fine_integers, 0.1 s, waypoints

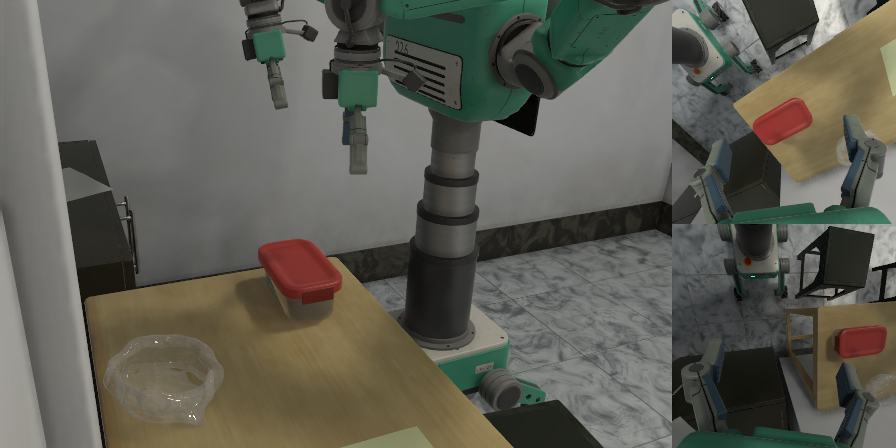R 416 22 249, -14 18 -97, 28 95 13, 116. L 420 355 247, -1 0 -100, 34 94 0, 116. Base. Camera 816 1172 543, -38 -83 -40, -92 40 3
41633,2194,24869,-4114,-29419,-2325,11599,42027,35497,24674,-5389,-30868,30,11600,0,0,0

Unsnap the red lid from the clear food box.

42468,3909,23325,-5628,-28473,-3216,11600,43316,35302,23341,-7535,-30499,22,11600,29,61,-6
